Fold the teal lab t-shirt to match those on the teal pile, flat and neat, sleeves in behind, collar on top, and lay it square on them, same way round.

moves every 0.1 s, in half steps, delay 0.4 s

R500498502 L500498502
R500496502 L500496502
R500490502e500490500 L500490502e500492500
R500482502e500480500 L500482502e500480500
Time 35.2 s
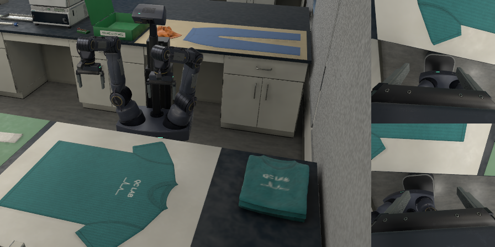C532 R381718680500600500401500514110e398686752 L473719653500600500401500514110e512691713

R500472502e500472500 L500472502e500472500
R500464502e500464500 L500464502e500464500
R500456502e502458500 L500456502e500458500
R501450504e504458497 L500450502e498458498
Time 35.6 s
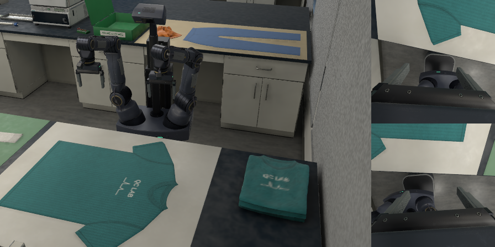C532 R381716680500600500401500514110e398684752 L473717652500600500401500514110e512689713

R502444502e503458495 L500444502e495458495
R500452502e501458496 L500452502e498458498
R500458502e500458500 L500456502e500458500
R501458504e500458500 L501458504e502458500
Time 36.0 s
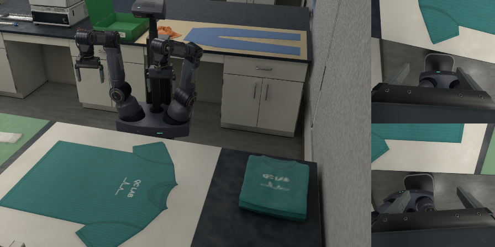C532 R381707680500600500401500514110e399675751 L473707652500600500401500514110e512680713

R500456502e502458500 L502458502e500458500
R500456502e502458500 L502456502e500458500
R500458502e500458500 L500456502e500458500
R501458504e500458500 L500456502e500458500
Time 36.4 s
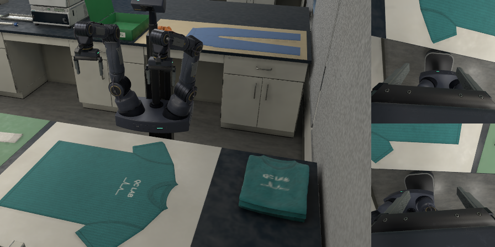C532 R381697680500600500401500514110e399666751 L473698653500600500401500514110e512671712

R500458502e500458500 L500458502e500458500
R500454502e502456500 L500456502e500456500
R500454502e502456500 L500456502e500456500
R503454504e502458500 L501454504e500458500
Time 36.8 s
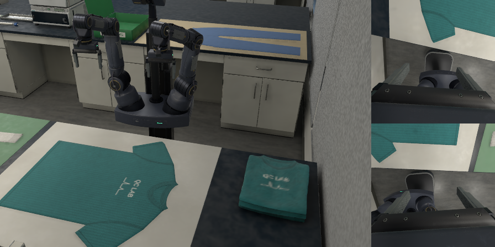C532 R381688680500600500401500514110e399657751 L473689652500600500401500514110e512662712

R500458502e500458500 L501456504e500458500
R500458502e500458500 L500456502e500458500
R500456502e500456500 L500456502e500458498
R501458504e500458500 L500458502e500458500
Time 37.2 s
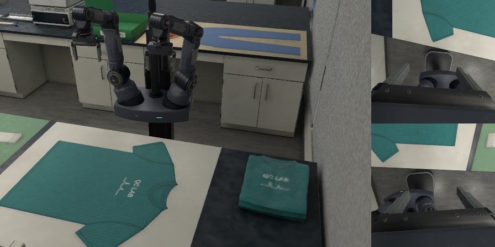C532 R381678680500600500401500514110e399648751 L473679652500600500401500514110e512653712

R501458504e500458500 L500458502e500458500
R500456502e500458500 L500456502e500458500
R500456502e500458498 L500458502e500458500
R500456502e502458500 L500456502e500458500
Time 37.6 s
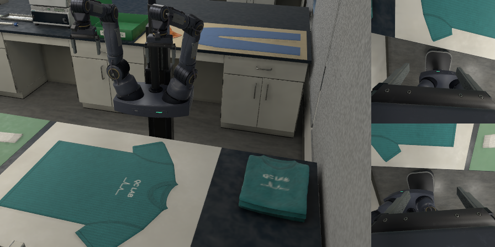C532 R381669680500600500401500514110e399639751 L473670652500600500401500514110e512644712

R501460504e502458500 L501458504e500458500
R500458502e500458500 L501458504e500458500
R500460502e498458500 L501460504e502458502
R500466502e499458504 L500466502e505458503
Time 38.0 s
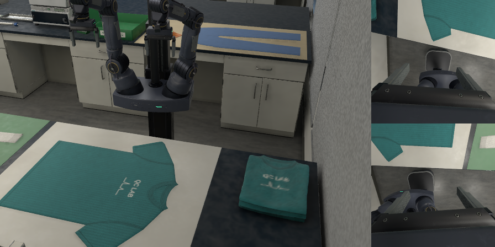C532 R381660680500600500401500514110e399630751 L473661652500600500401500514110e512635712

R501476504e499466504 L500476502e504466501
R501486504e498484502 L500488502e502484502
hold
hold
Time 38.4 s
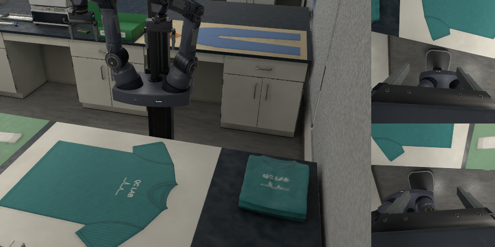C532 R381652680500600500401500514110e398620751 L473653652500600500401500514110e512625713

hold
hold
B502499499
B512497494
R500500500 B526494487
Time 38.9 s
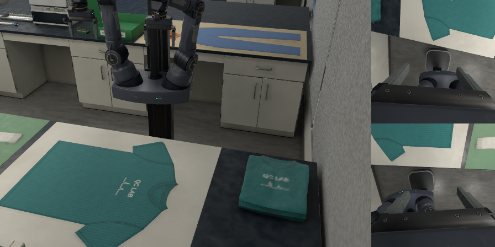C532 R381651680500600500401500514110e398618752 L473651652500600500401500514110e512623713

B541490481
B550487476
B554485474
B554485474
L501496506 B548487477
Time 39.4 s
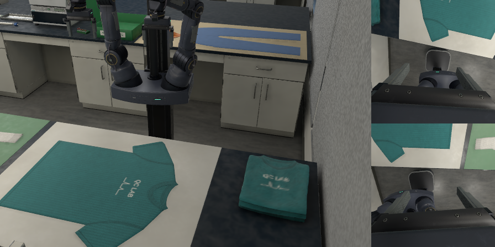C532 R377650676500600500401500517110e394618744 L468651646500600500401500517110e507623701

B537491481
B524494487
hold
hold
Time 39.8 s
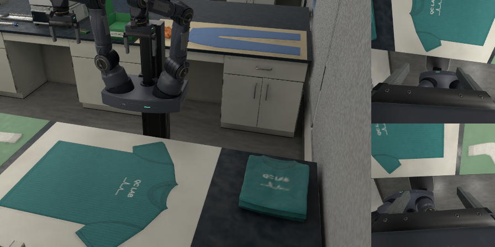C532 R360651659500600500403500524110e383618728 L449652622500600500403500524110e493623677

hold
hold
hold
hold
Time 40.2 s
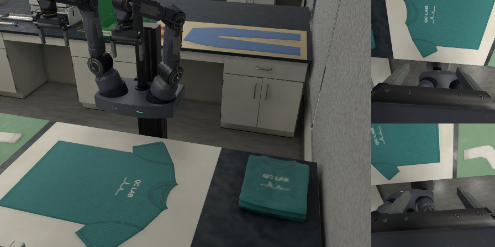C532 R354651654500600500404500527110e380618724 L441651615500600500404500527110e489623671

hold
hold
hold
hold
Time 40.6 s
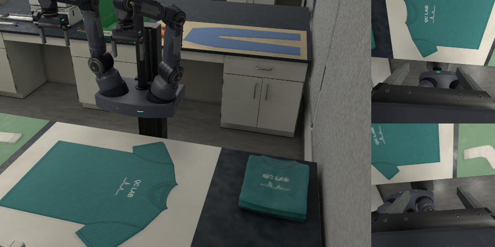C532 R354651654500600500404500527110e380618723 L441651615500600500404500527110e488623670

R500504500500494500500 L510502498500494500500
R497510496500490500500 L521506494500490498500
R495512495500488500500 L527508492500488498500
R495512495500486500500 L527510490500486498500
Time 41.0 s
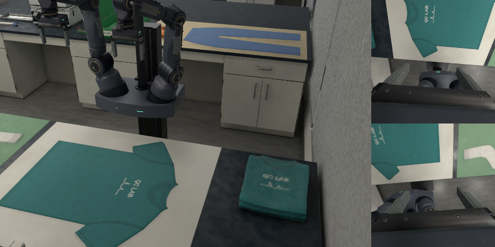C532 R354651655500600500404500527110e380618724 L442651615500600500404500527110e488623670

R495514495500484500500 L529510490498484498500
R494516493498482500500 L533510489497482496500
R494518493498482500500 L536510488499482496500
R494518491500480500500 L538514486499480496500
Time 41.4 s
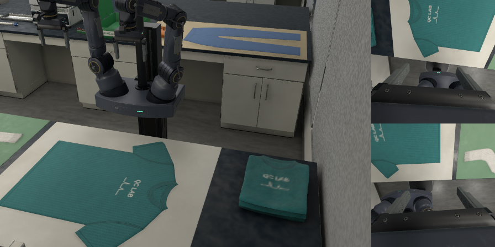C532 R353653654500600500402500521110e380618723 L445653614501600500402501521110e490623671

R492522489500476500500 L543516483497476496500
R491524487500476500500 L547516482497474496500
R492526489500474500500 L551516481497474496500
R491528486498470500500 L555520479497472496500
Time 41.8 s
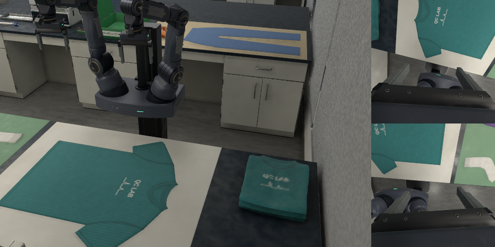C532 R352657651500600500400500506110e378619722 L453656611503600499400503506110e493623672

R489530486498468500500 L557522478495468495500
R487530484500468500500 L560522475495466495500
R487532484500466500500 L564522475495466495500
R488534482500464500500 L566524474495466495500
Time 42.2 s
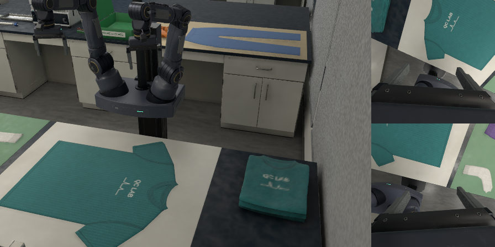C532 R350662649500600500401500490110e377619720 L461659607506600499401506489110e495623673

R488536482498464500500 L566524474495464495500
R486536482498464500500 L568524474493464495500
R486534482500464500500 L568524474493464495500
R486534482500464500500e505504473 L566524474493464495500
